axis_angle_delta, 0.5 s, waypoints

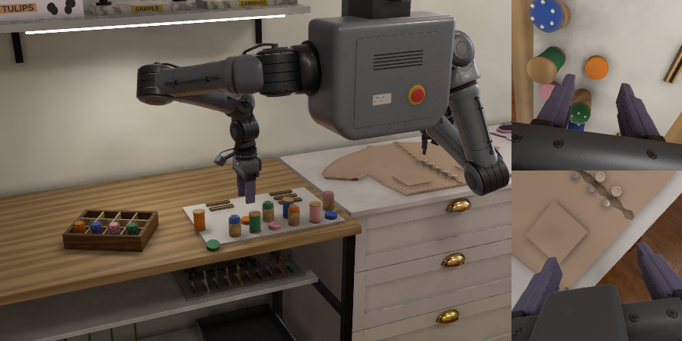R 307 -471 149, 36 -31 -88, -64 -77 0, 94. L 341 217 97, 0 0 -100, 100 1 0, 52. Camera -1267 833 812, 87 -35 -35, -38 -92 -2

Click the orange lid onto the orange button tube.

right rotation: 0.43 -0.23 -0.87 0.1
left position: 0.1 0.0 -7.4
